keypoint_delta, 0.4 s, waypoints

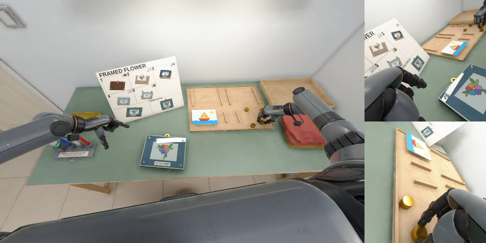R 477 684 448, -1 100 1, -85 -1 52, 9, tips 17 29 124, 25 65 126, 6 44 75, -13 40 67. L -289 538 278, 30 94 -17, -48 0 -88, 71, tips 17 13 122, 29 -105 124, 6 -44 75, -13 -41 66. Base. Head -9 57. Camera 1470, 0 84 54, 100 0 0

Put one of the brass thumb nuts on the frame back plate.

R450456491493499505509499496t502513495i499485495m500500497r500500497 L500500500498500496502500504t500500500i500500501m500500499r500500500 B500500500
